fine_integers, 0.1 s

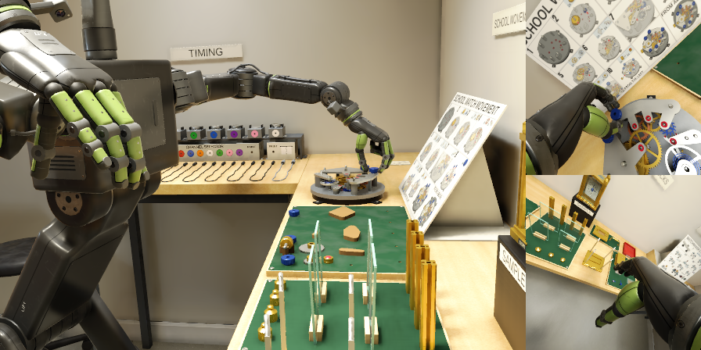R 349 -457 255, 0 0 -100, 100 0 0, 96, tips 15 -12 123, 21 106 124, 4 106 125, -13 107 122, -28 104 102. L 488 479 65, 0 0 -100, -100 0 0, 24, tips 15 -27 124, 24 -66 126, 7 -66 125, -10 -41 60, -22 -40 55. Base. Camera 683 -835 344, -36 91 -21, 93 35 -5
34924,-45686,25454,-22205,-22198,12,9600,1495,-1203,12307,2111,10564,12424,395,10633,12532,-1254,10668,12163,-2815,10436,10223,48779,47863,6537,22205,-22187,58,2414,1485,-2725,12436,2391,-6639,12559,672,-6640,12523,-1009,-4129,6011,-2166,-4016,5462,0,0,0

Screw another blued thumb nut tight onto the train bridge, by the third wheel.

34940,-45684,25454,-22196,-22192,4,9600,1492,-1200,12307,2112,10562,12425,393,10631,12533,-1256,10666,12164,-2816,10434,10224,48881,47957,6550,25564,-18220,58,2412,1436,-2707,12438,2314,-6625,12545,675,-6640,12504,-1009,-4129,6411,-2066,-3816,5762,0,7,-1
